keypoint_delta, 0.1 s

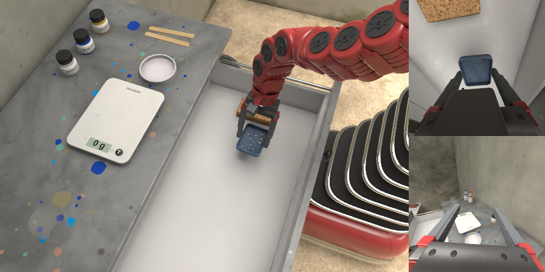R -59 478 792, -77 7 -64, -63 9 77, 80. L 106 896 541, -14 95 -28, 90 1 -43, 69. Camera 983, -3 85 52, 100 3 0

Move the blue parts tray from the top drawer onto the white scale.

R500500500 L462444492493500500504501501
